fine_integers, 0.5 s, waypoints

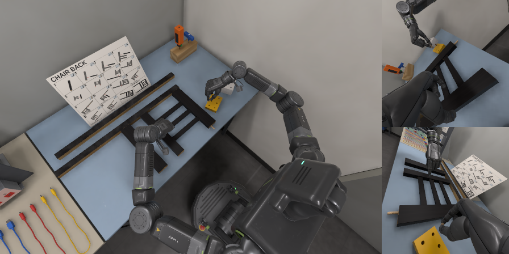R 566 -277 91, -3 14 -99, 63 77 9, 0, tips 15 37 125, 16 55 126, 6 45 62, -10 42 56, -22 42 51. L 587 36 63, 18 -1 -98, 2 100 0, 40, tips 15 -9 124, 15 -85 125, 6 -44 75, -10 -40 67, -21 -39 60. Base. Camera 278 245 930, 26 -35 -90, -71 -70 7
56559,-27682,9112,-10114,-28874,-1930,0,1507,3696,12465,1605,5469,12638,634,4519,6248,-1034,4202,5611,-2183,4166,5113,58688,3586,6297,223,29645,-59,3993,1508,-924,12436,1497,-8477,12527,604,-4357,7459,-974,-4049,6657,-2130,-3896,6006,0,0,0

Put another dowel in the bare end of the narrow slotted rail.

53470,-17765,8990,-8642,-32725,-1962,0,1642,4601,12213,1736,4523,12311,632,4468,6315,-1065,4227,5608,-2124,4128,5137,58711,3611,6257,218,29648,-51,3999,1510,-902,12436,1501,-8496,12527,606,-4358,7470,-975,-4051,6668,-2110,-3898,6012,-4,-15,4
